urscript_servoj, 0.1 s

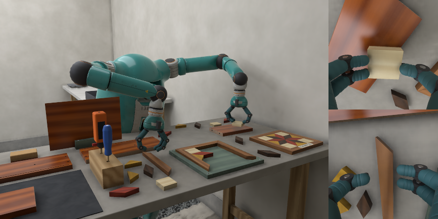R joints 95 70 -87 112 87 -82 -11, 439 -260 37, -4 -17 -98, 27 95 -18, 39, tips 0 -28 130, 12 27 131, -12 28 131. L joints 94 77 -85 100 -84 74 55, 495 311 56, 0 -1 -100, 98 21 0, 44, tips 0 33 131, 12 -28 131, -12 -28 131. Torso joints 447. Base. Camera 1235 -932 432, -71 67 -21, 69 72 -1
servoj([1.6601, 1.2241, -1.5184, 1.9591, 1.5107, -1.4346, -0.1896]) # right
rq_move(176) # right
set_thumb([0.000, -0.028, 0.130]) # right
set_index([0.012, 0.027, 0.131]) # right
set_middle([-0.012, 0.028, 0.131]) # right
servoj([1.6440, 1.3462, -1.4896, 1.7390, -1.4729, 1.2895, 0.9550]) # left
rq_move(166) # left
set_thumb([0.000, 0.033, 0.131]) # left
set_index([0.012, -0.028, 0.131]) # left
set_middle([-0.012, -0.028, 0.131]) # left
set_torso([0.447])
set_base([0.000, 0.000, 0.0000])

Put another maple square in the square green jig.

servoj([1.6600, 1.2219, -1.5185, 1.9568, 1.5113, -1.4348, -0.1921]) # right
servoj([1.6717, 1.2178, -1.4692, 1.7020, -1.4808, 1.3195, 0.9736]) # left
rq_move(196) # left
set_thumb([0.000, 0.024, 0.128]) # left
set_index([0.012, -0.021, 0.129]) # left
set_middle([-0.012, -0.021, 0.129]) # left
set_base([0.000, 0.000, 0.0002])
